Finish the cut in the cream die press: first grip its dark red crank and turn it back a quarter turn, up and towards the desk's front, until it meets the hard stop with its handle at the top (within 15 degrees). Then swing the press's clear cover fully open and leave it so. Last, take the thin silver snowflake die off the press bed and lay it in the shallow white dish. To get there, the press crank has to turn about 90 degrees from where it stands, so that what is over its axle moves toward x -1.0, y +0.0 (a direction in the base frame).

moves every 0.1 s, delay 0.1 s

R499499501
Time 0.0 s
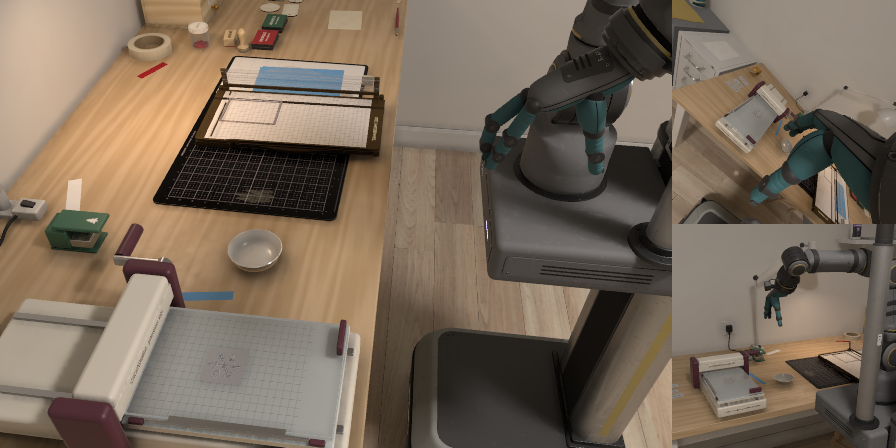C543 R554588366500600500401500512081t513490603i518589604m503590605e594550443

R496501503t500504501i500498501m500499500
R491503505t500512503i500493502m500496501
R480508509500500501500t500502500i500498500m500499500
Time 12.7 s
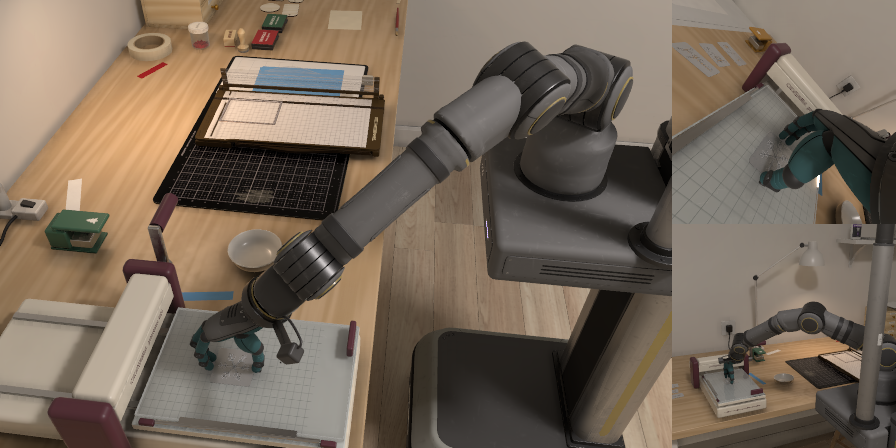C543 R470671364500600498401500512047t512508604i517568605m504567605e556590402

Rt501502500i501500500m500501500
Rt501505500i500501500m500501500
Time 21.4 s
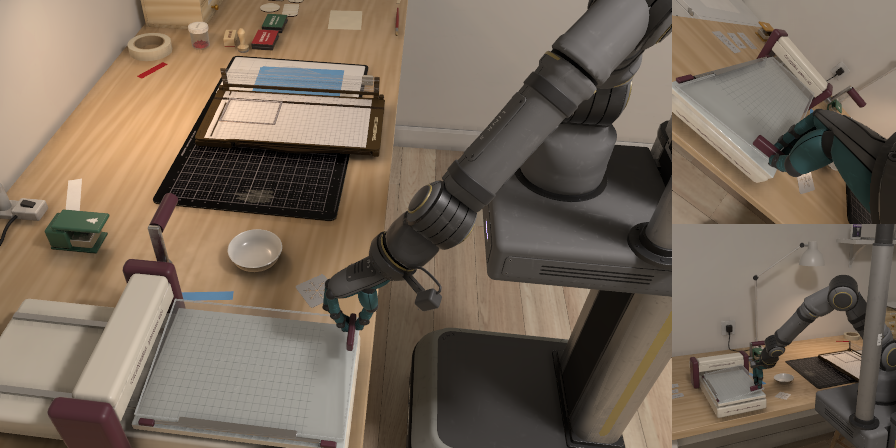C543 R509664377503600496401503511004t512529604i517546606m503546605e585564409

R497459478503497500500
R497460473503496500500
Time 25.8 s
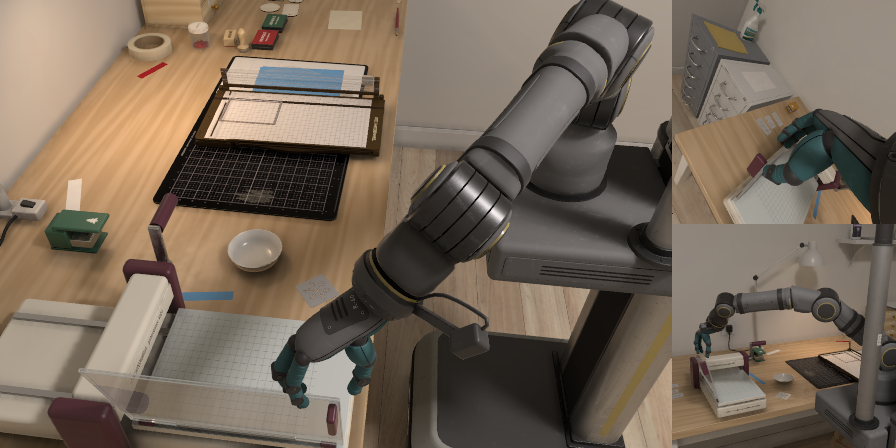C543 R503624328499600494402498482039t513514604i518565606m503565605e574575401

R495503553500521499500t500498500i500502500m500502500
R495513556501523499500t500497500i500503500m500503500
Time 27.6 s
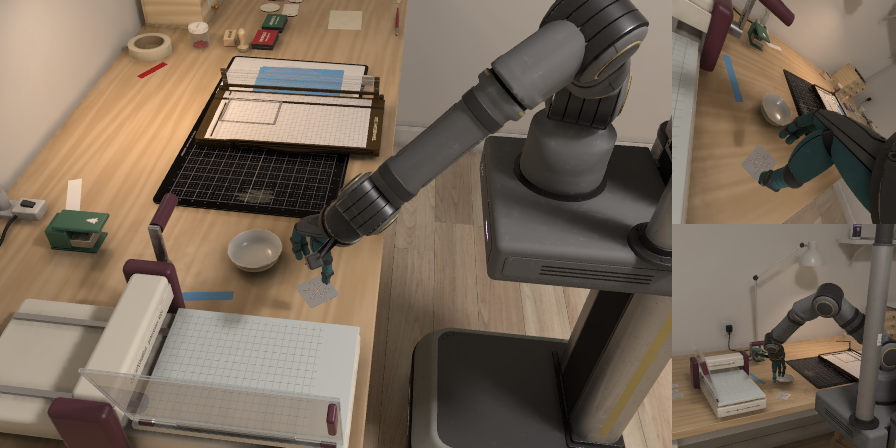C543 R495671409499600499442501581052t513507604i518571606m504572605e572572404

R499521514500505500500
R499511508
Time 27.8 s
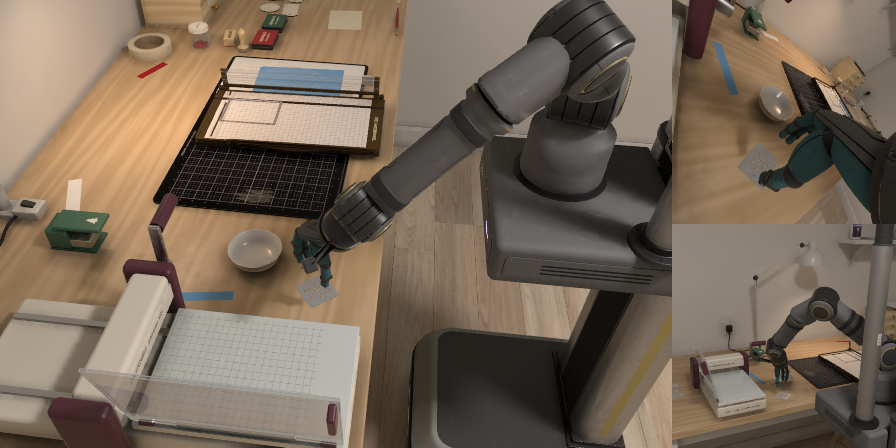C543 R495676413499600498445501583052t513507604i518571606m504572605e570576403

hold
hold
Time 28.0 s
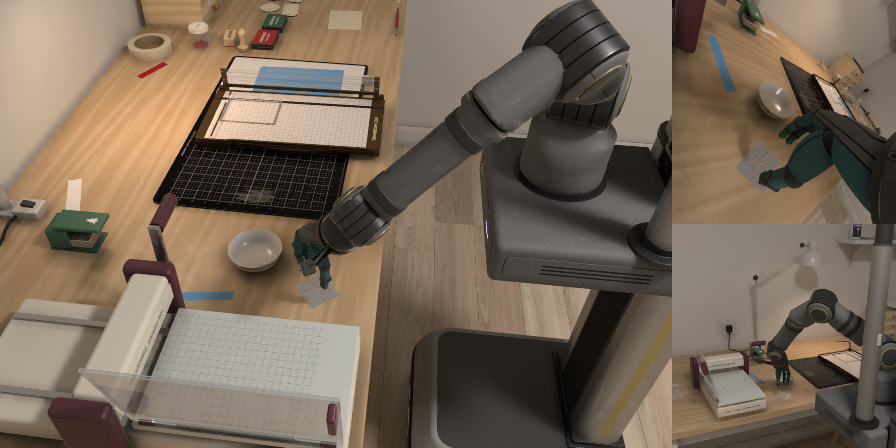C543 R495678414499600499446501584052t513507604i518571606m504572605e568577402

hold
R500505502
R501512502
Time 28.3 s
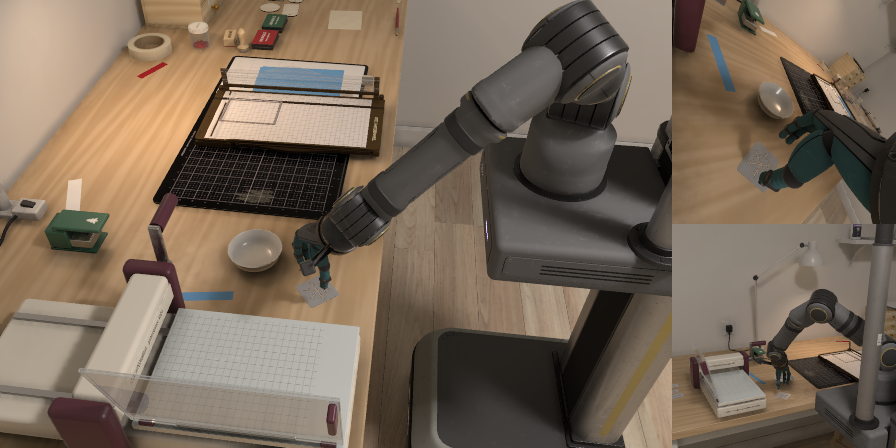C543 R495678414499600499446501584052t513507604i518571606m504572605e568578402

R501520502
R501524502
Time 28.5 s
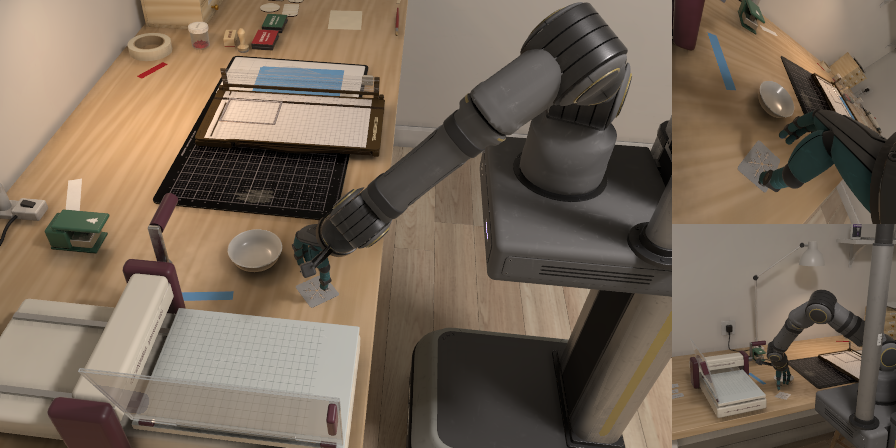C543 R495680414499600499446501584052t513507604i518571606m504572605e568579402

R501523502
R501519502
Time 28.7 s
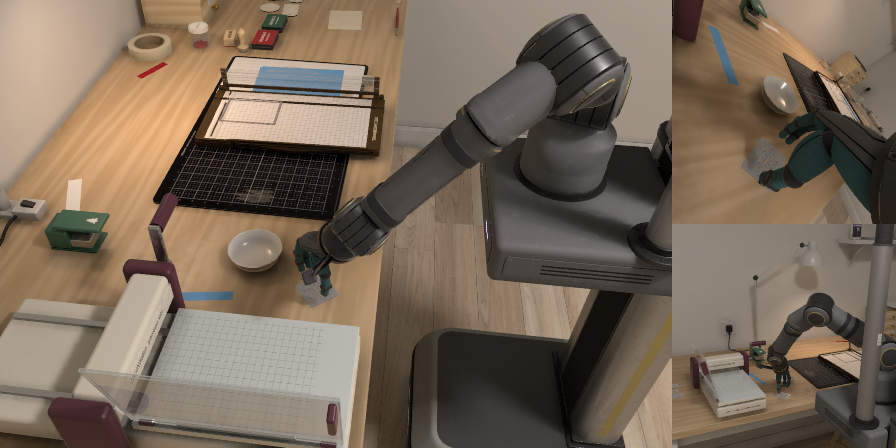C543 R495684414499600499446500584052t513507604i518571606m504572605e567581400

R500513501
R500509501
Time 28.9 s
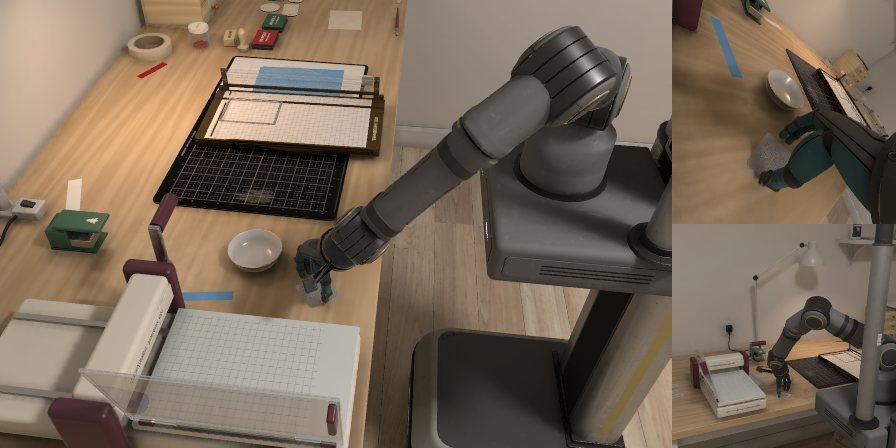C543 R495688415499600499446501584052t513507604i518571606m504572605e566584399

R500506501
Rt500503500i500499499m500497500
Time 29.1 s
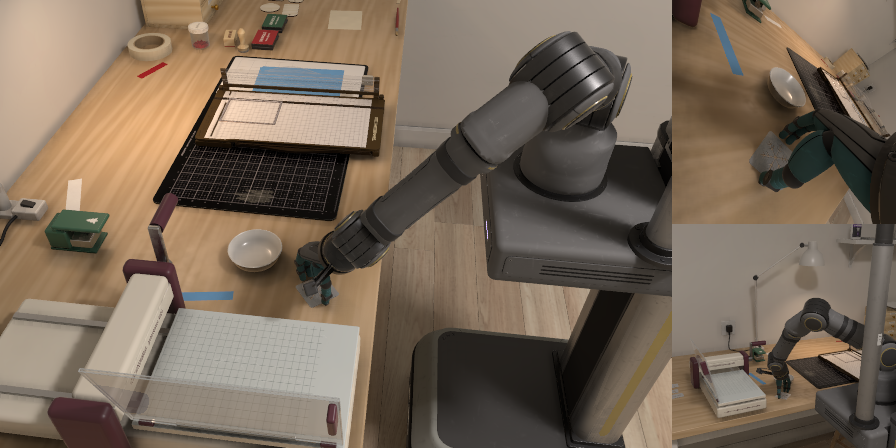C543 R495689415499600499447500584052t513507604i518571606m503572605e566585399

R500506501499501499500t500509500i500493500m500492501
Rt500513500i500488500m500488501
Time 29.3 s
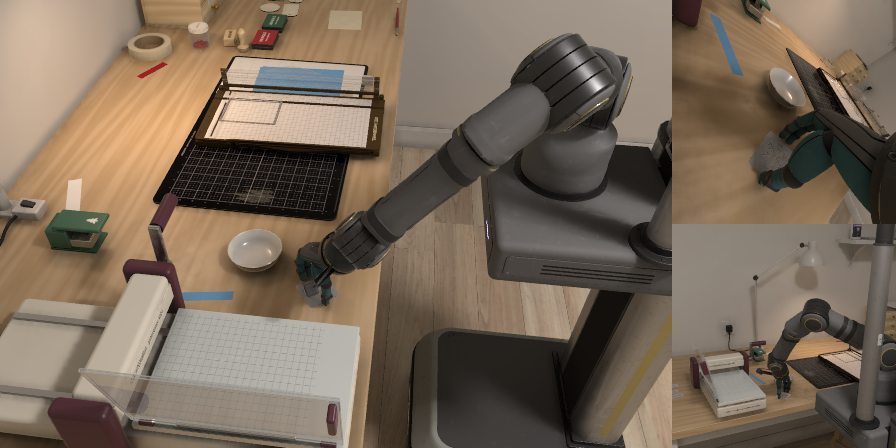C543 R495689415498600499446500584052t512506604i518571605m503571605e566585398

Ri500488500
Rt500501500i500499500m500499500
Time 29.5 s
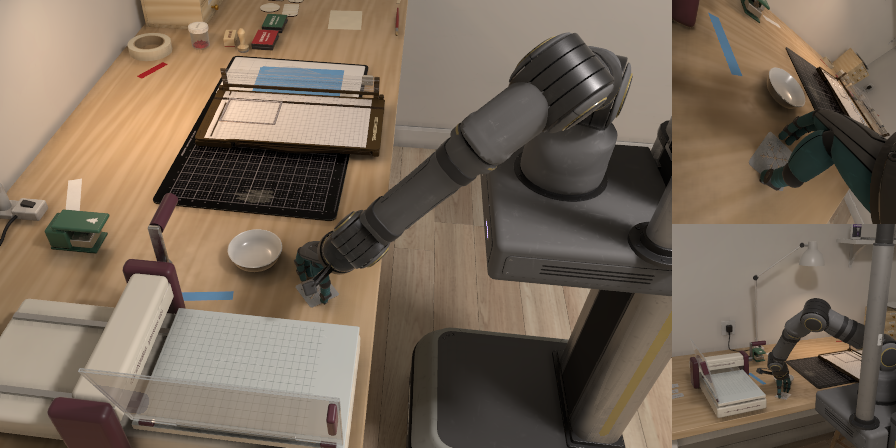C543 R495689415498600499447500585044t512511605i518566606m503569605e565585399

Rt501505499i500498499m500498499
hold
hold
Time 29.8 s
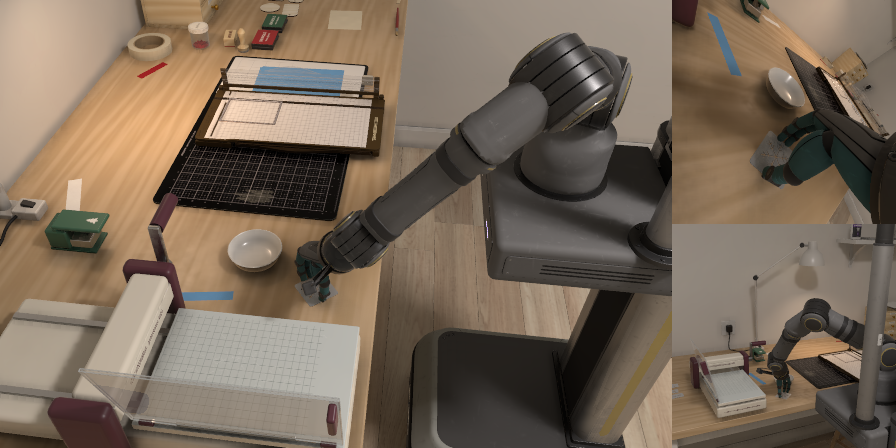C543 R495689415498600499447500585041t512513604i518565605m503568605e565585399

R501504499
R501502499
R501498500
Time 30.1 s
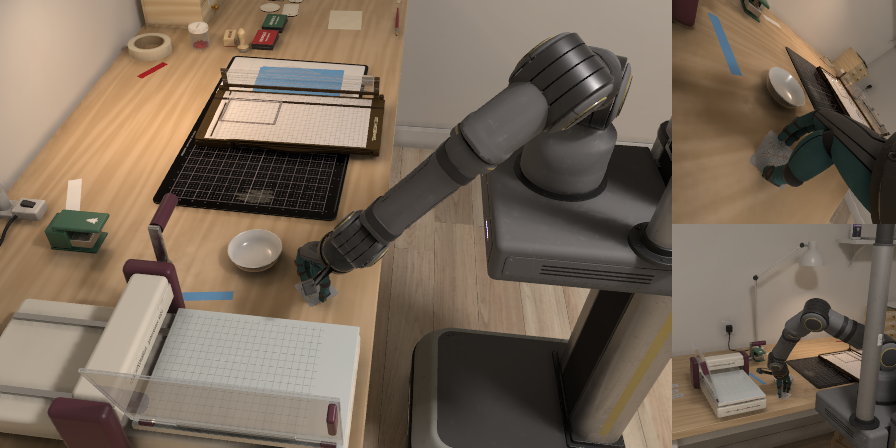C543 R495689415498600499447500585041t512514604i518566605m503568605e565585399

R501491500
R499482501m500497500
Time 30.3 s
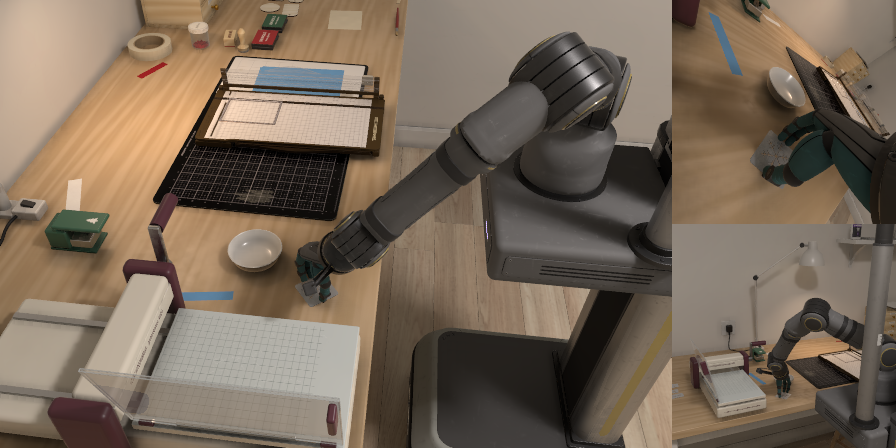C543 R495689415499600499447500585041t513513604i518566605m503568605e566585399

R497473503
R491471507
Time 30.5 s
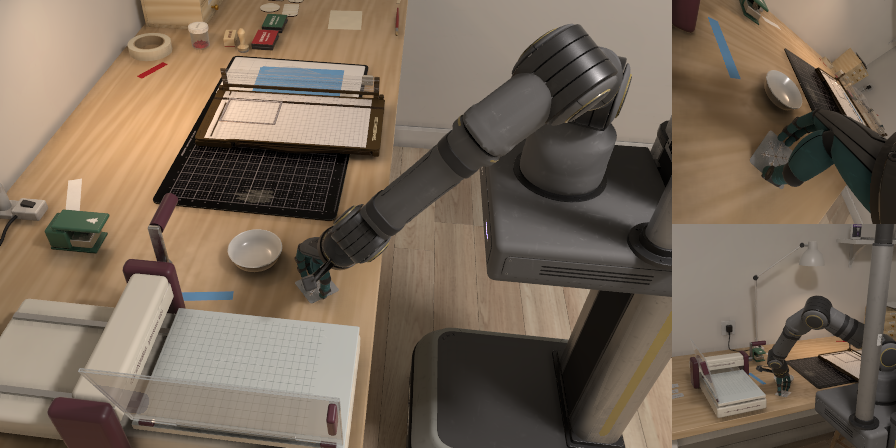C543 R495685415499600499447501585041t513513604i518565605m503568605e566583399

R483473512
R472480519
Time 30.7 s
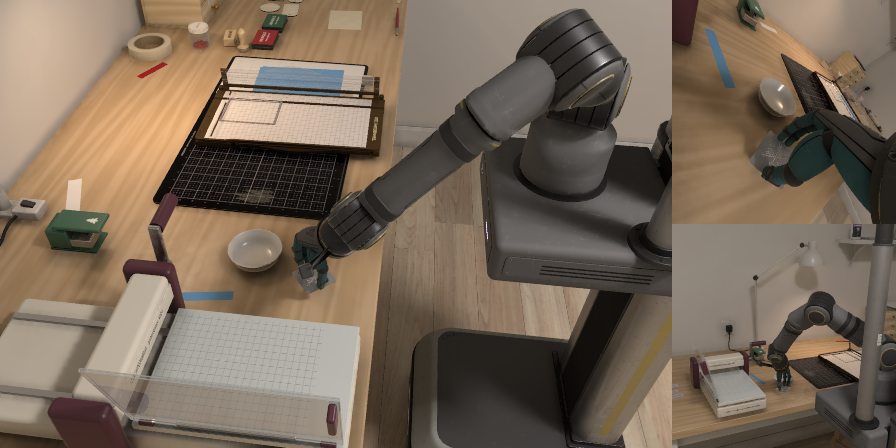C543 R494680416499600498447501585041t513513604i518565605m503568605e567580401

R464487525
R458494530
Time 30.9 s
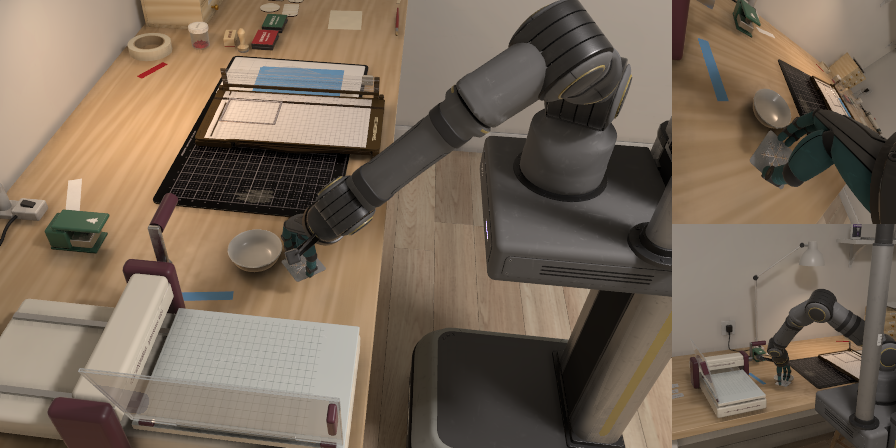C543 R488677419499600499447501585041t513513604i518565605m503568605e565578404

R456499531
R460502528
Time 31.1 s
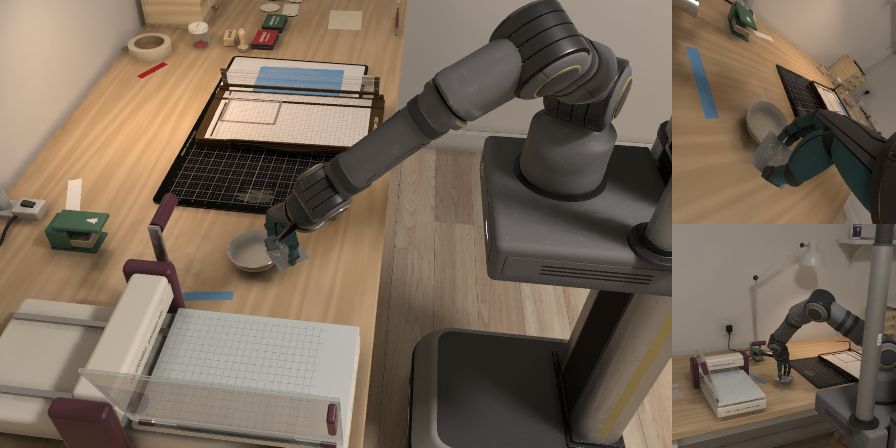C543 R481676424500600499447501585041t513513604i518565605m503568605e560579407

R466503524
R475503518
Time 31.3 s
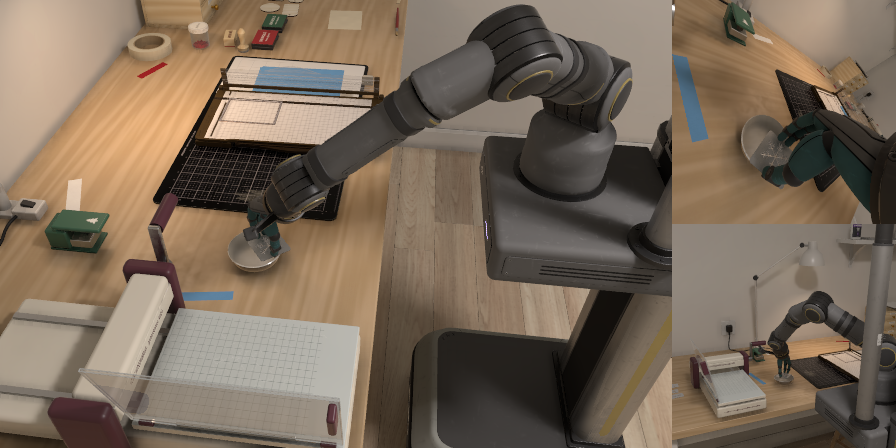C543 R474676429500600499447501585041t513513604i518565605m503568605e554582410

R483502512
R491501507
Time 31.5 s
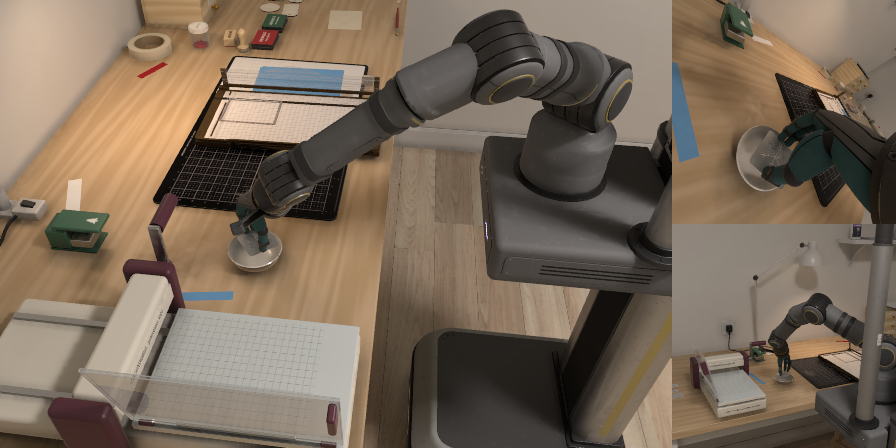C543 R469677432500600499447501585041t513513604i518565605m503568605e551585412

hold
hold
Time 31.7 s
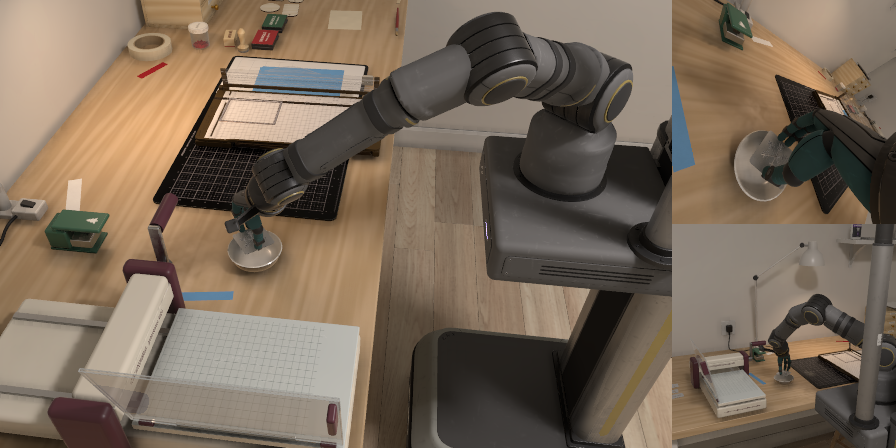C543 R468677433500600499447501585041t513513604i518565605m503568605e549586413

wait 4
R501500500
hold
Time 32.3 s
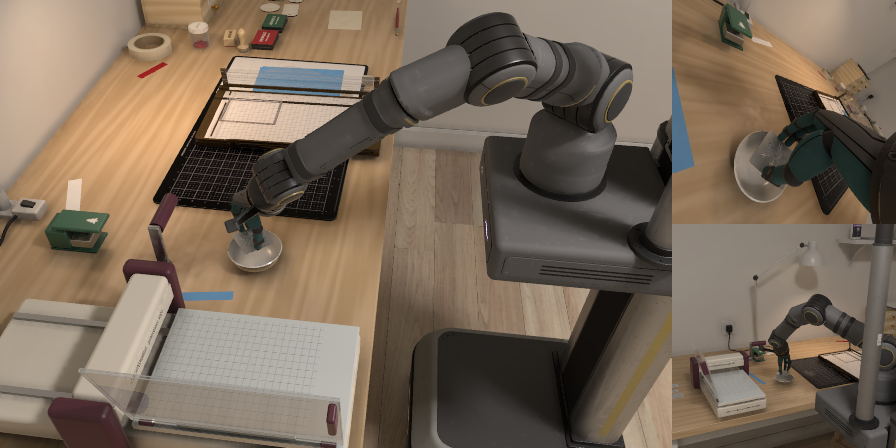C543 R468677433499600498447501585041t513513604i518565605m503568605e549586413

hold
hold
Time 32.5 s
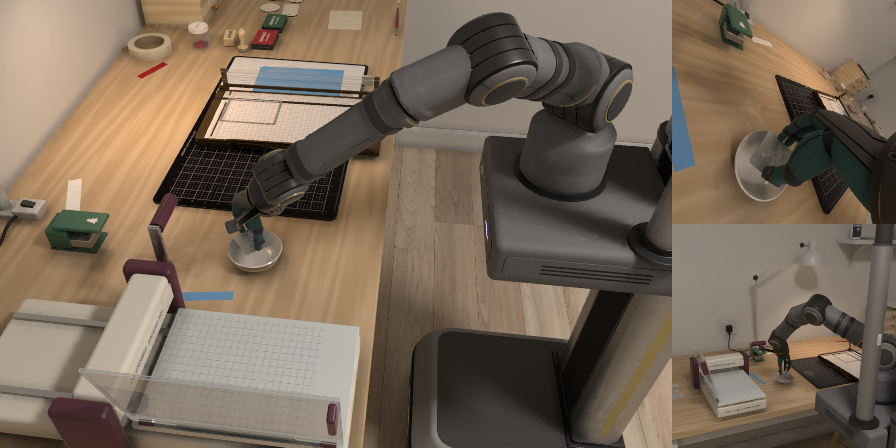C543 R468677433499600498447501585041t513513604i518565605m503568605e549586413

R500503501
R500507501
R500511501
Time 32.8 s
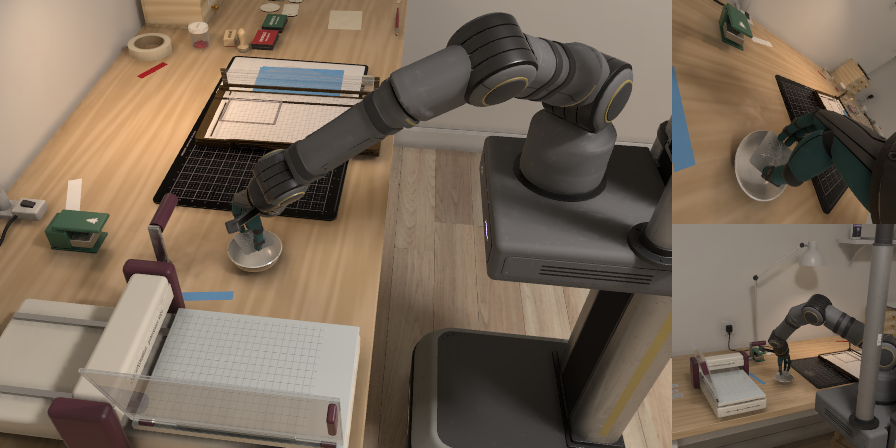C543 R468678433499600499447501585041t513513604i518565605m503568605e549586413

R499513501
R499513501
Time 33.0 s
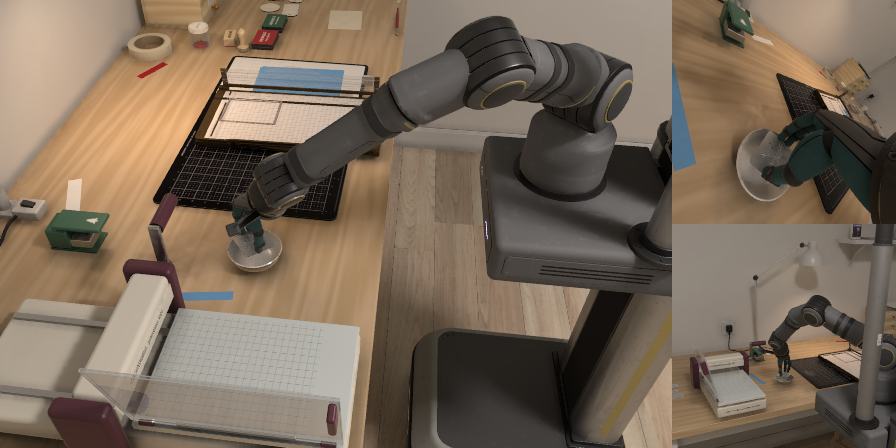C543 R468679433499600499447501585041t513513604i518565605m503568605e549587412

R500512501
R500509501
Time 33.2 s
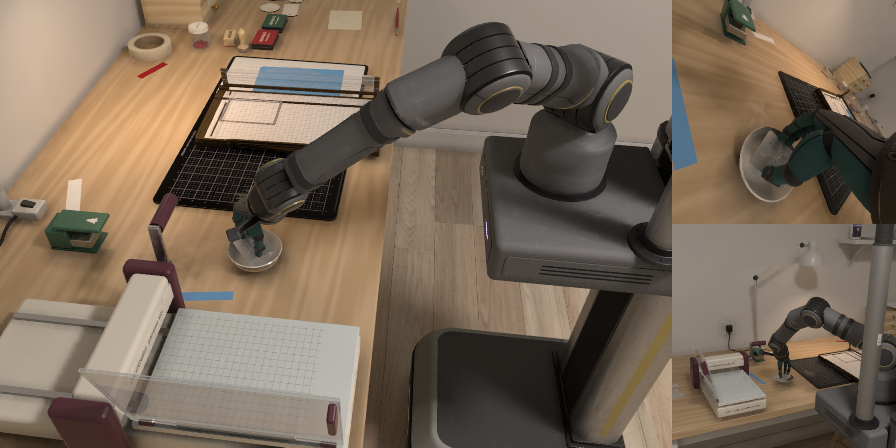C543 R468682433499600499447501585041t513513604i518565605m503568605e548589412

R500506501t500504500m500498500
R500503500t500502500i500498500m500499500
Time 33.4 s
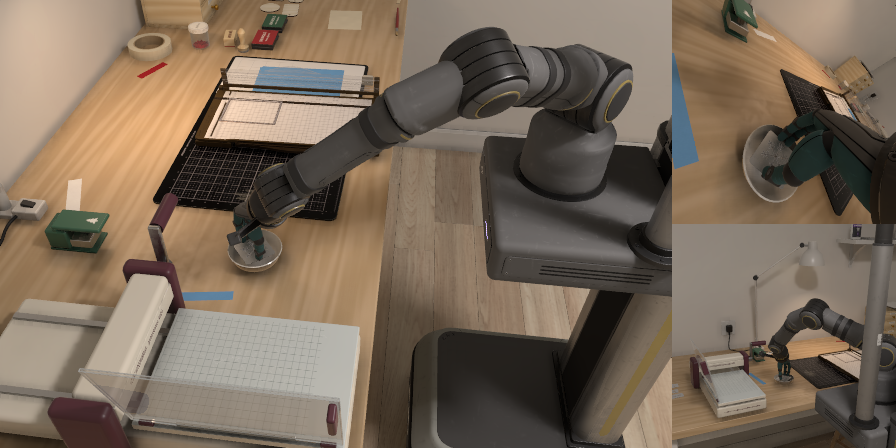C543 R468684433499600499447501585041t513513604i518565605m503568605e547590412

Rt500499500i500501500m500501500
Rt500497500i500503500
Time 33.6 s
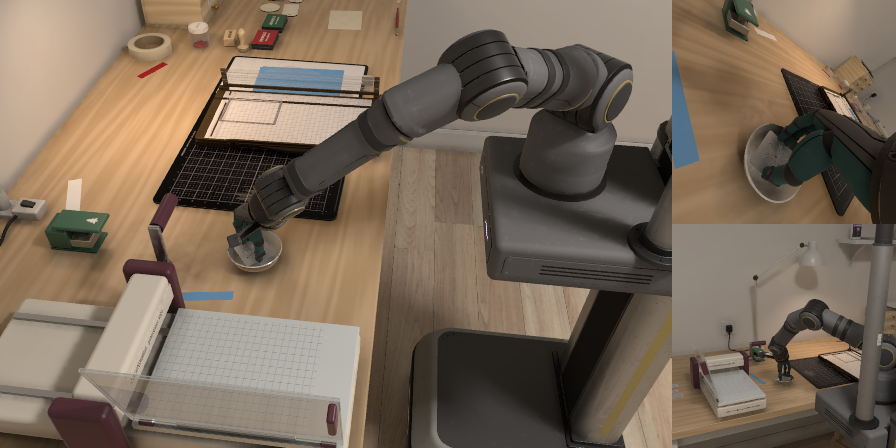C543 R468685433499600499447501585041t513513604i518565605m503567605e547590412

Ri500504500
hold
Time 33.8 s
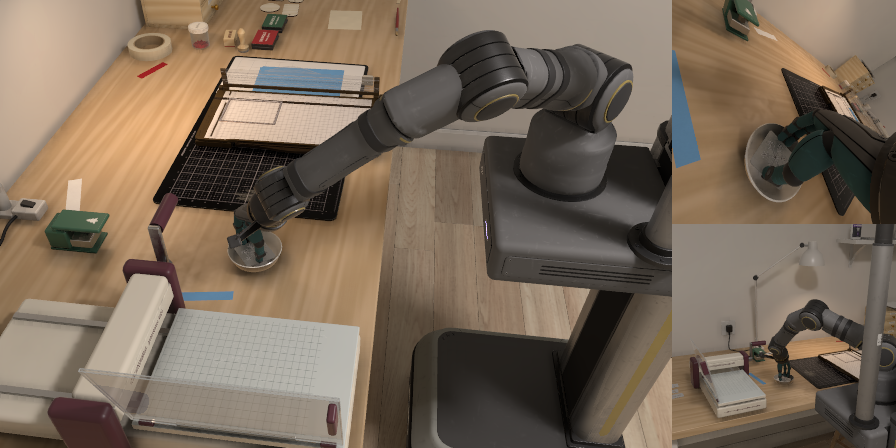C543 R468685433499600498447501585043t513512604i518567605m503568605e547591412

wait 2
R500497501m500501500
R500494501t500497500i500502500m500503500
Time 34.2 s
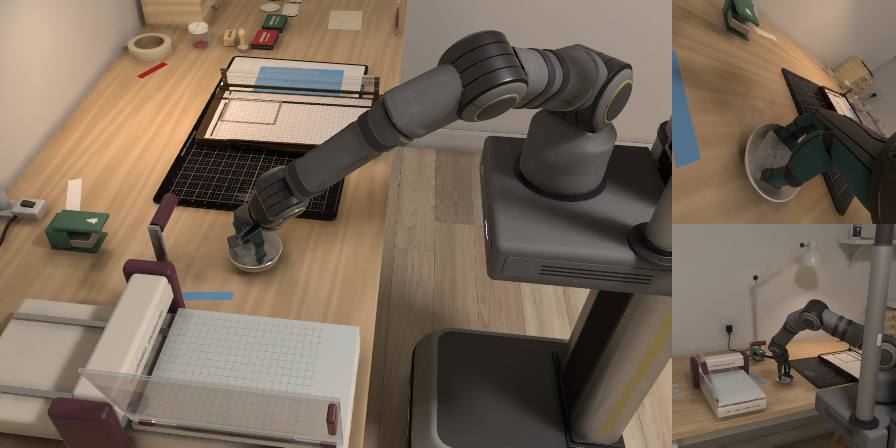C543 R468685433499600498447501585046t513510604i518569605m503568605e547591412

R501488501t500496500i500503500m500504500
R501482501t500498500m500502500
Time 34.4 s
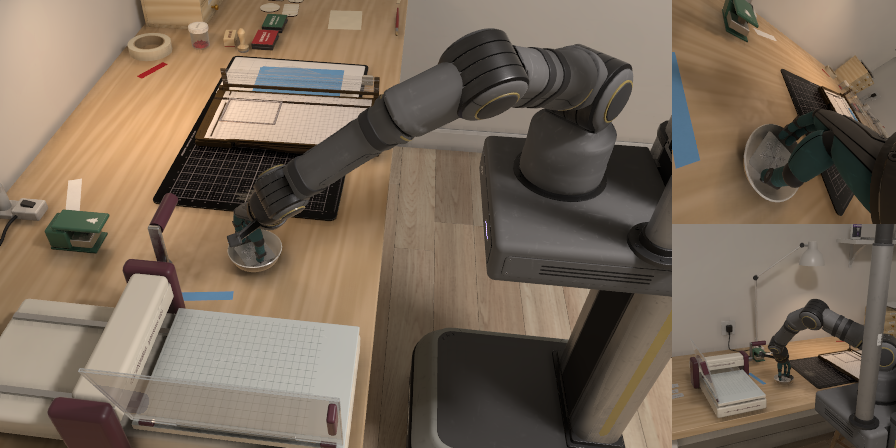C543 R468684433499600498447501585048t512509604i518570605m503570605e547590412

R504474502t500494500i500507500m500506500
R507468502t500498500i500502500m500502500
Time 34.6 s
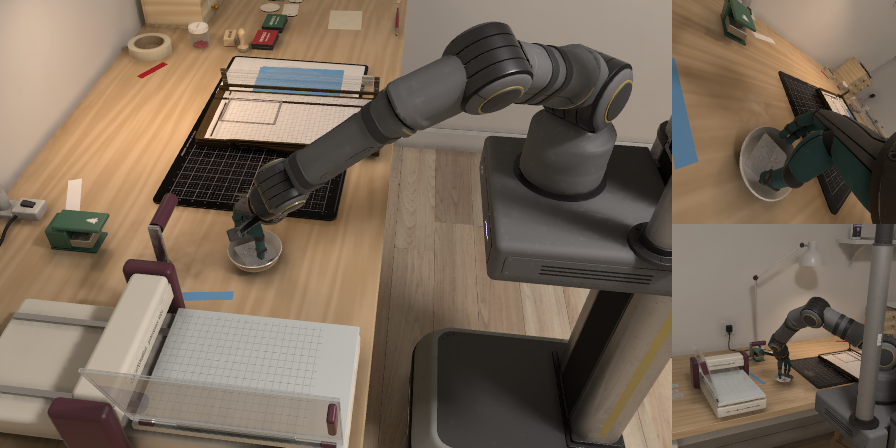C543 R468680433499600498447501585052t512507604i518572605m503572605e548588412

R511462502t500493500i500506500m500506500
R514459502t500489500i500510500m500510500
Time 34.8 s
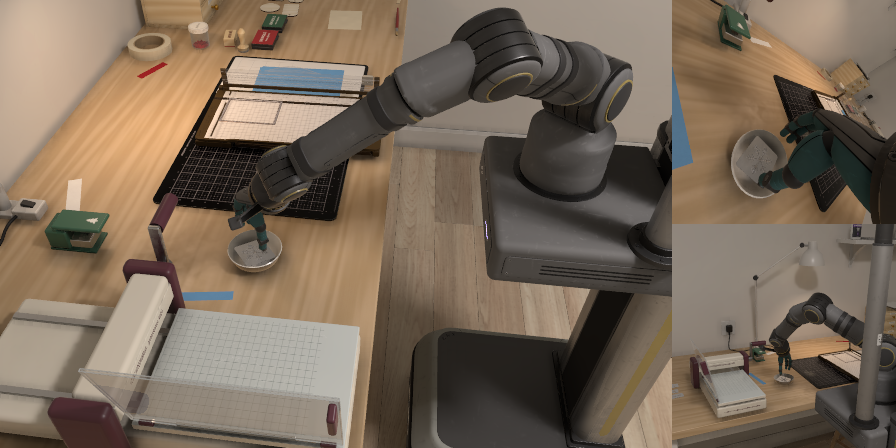C543 R469674433499600498447501585057t512505604i518575605m503574605e550584413

R514460502t500489500i500510500m500511500
R514464503m500507500
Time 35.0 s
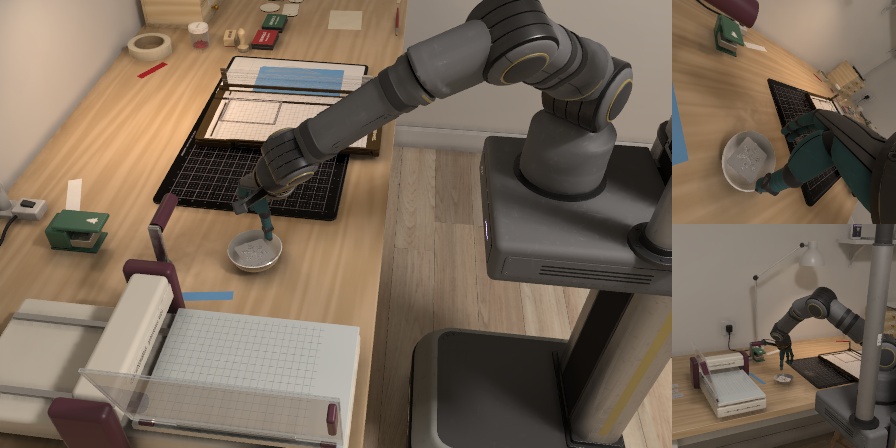C543 R472667433499600498447501585072t512497605i518582605m503581605e554579413

R511473502
R508481502
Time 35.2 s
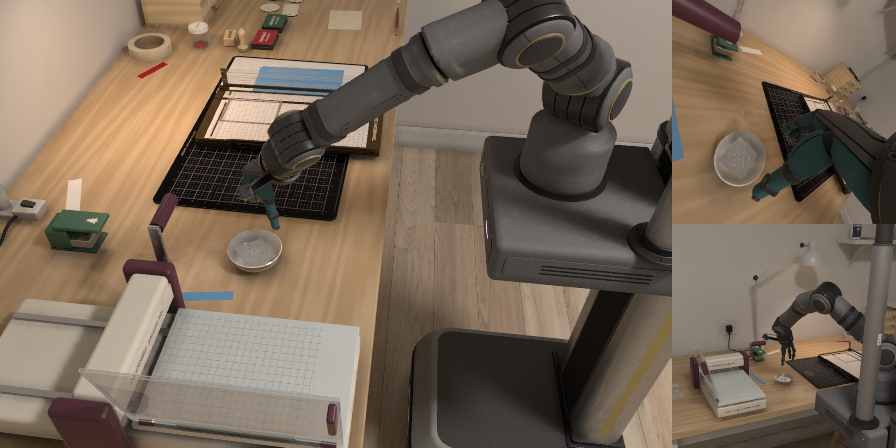C543 R474661433499600498447501585080t512493604i518585605m503585605e557574415

R504490501
hold
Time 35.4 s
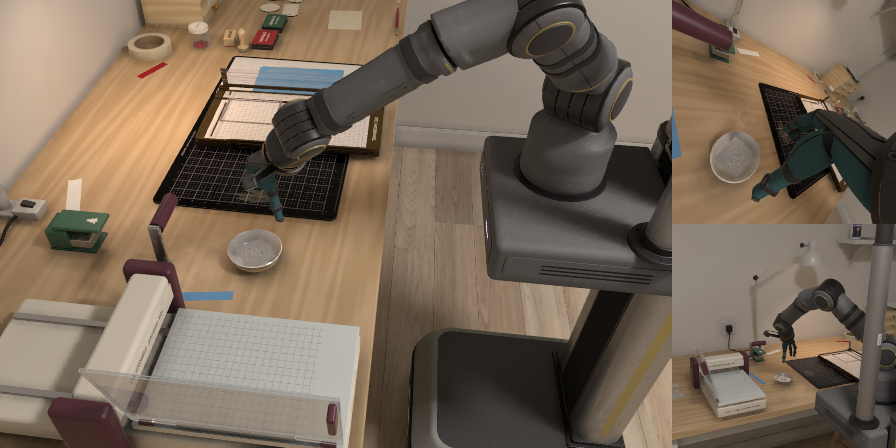C543 R476658434499600498447501585080t512493604i518585605m503585605e560571415

hold
hold
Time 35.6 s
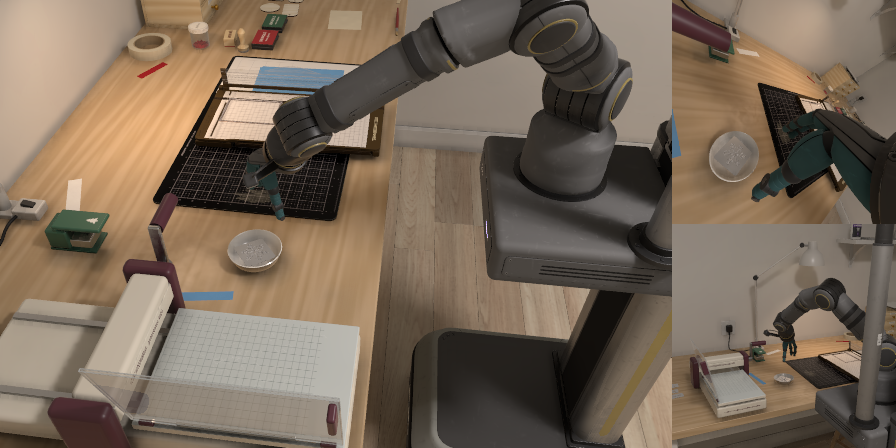C543 R476657434499600498447501585080t512493604i518585605m503586605e560571416

hold
hold
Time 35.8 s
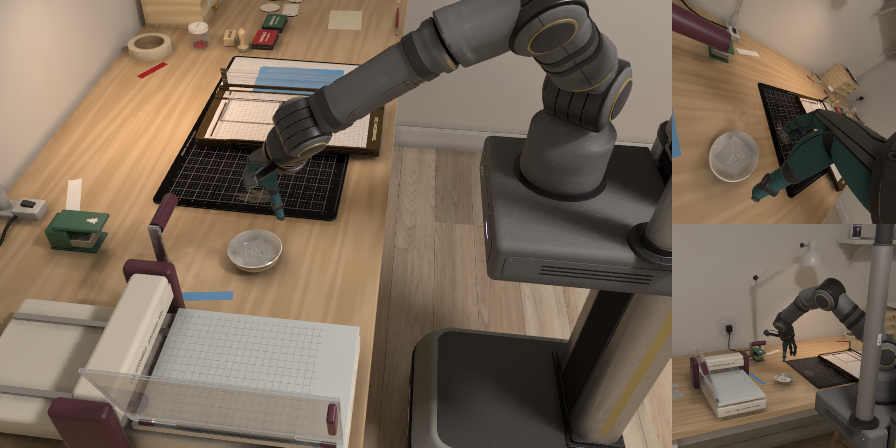C543 R476657434499600498447501585080t512493604i518585605m503586605e560571416

hold
hold
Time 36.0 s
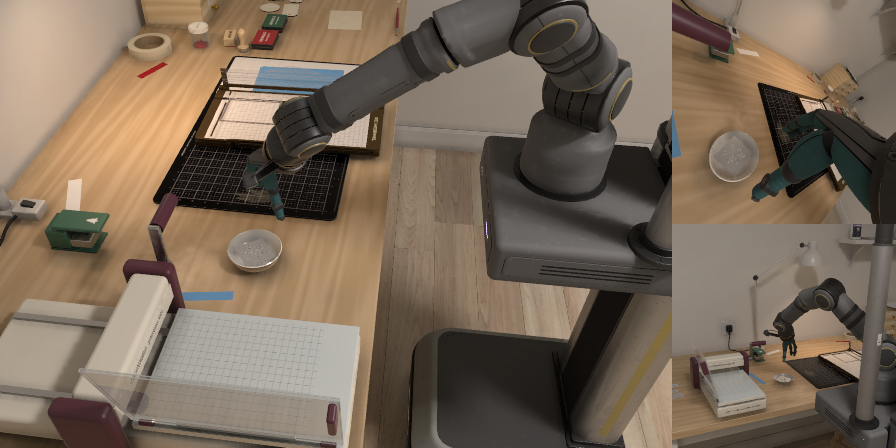C543 R476657434499600498447501585080t512493604i518585605m503586605e560571416

hold
hold
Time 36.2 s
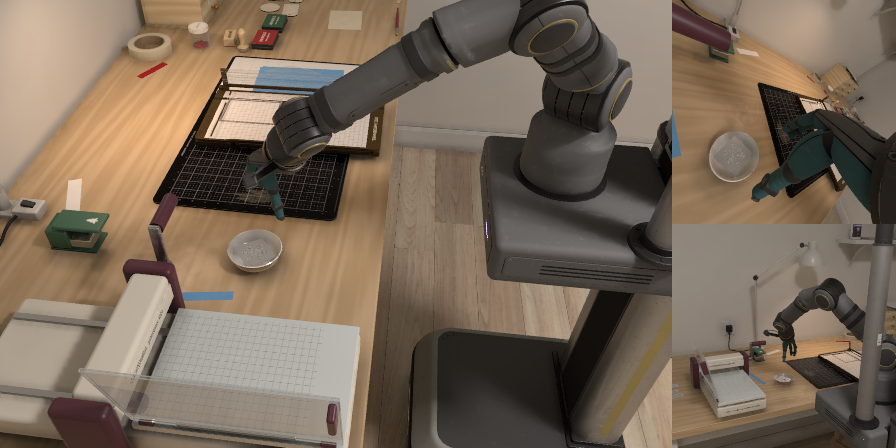C543 R476657434499600498447501585080t512493604i518585605m503586605e560571416

done
